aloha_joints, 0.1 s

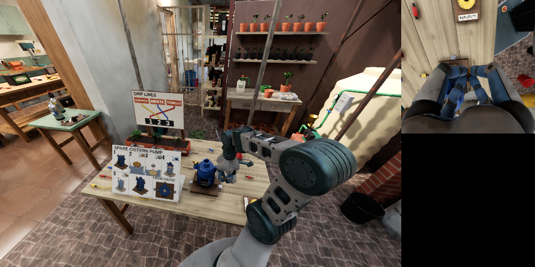R joints 62 -66 -11 132 0 59 -95, 387 -129 196, 0 0 -100, -16 99 0, 10, tips 0 -15 157, 16 0 157, 0 15 158, -14 0 157. Torso joints 577. Base. Camera 23 134 785, 77 -27 -58, -33 -94 0
[1.078, -1.151, -0.197, 2.303, 0.003, 1.033, -1.664, 0.06, 0.000, -0.015, 0.157, 0.016, 0.000, 0.157, 0.000, 0.015, 0.158, -0.014, 0.000, 0.157, 0.577, 0.000, 0.000, 0.000]

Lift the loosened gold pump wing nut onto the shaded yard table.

[1.077, -1.152, -0.220, 2.384, 0.004, 0.976, -1.502, 0.00, 0.000, -0.008, 0.153, 0.004, 0.000, 0.151, 0.001, 0.000, 0.149, -0.001, 0.000, 0.151, 0.577, 0.000, 0.000, 0.000]
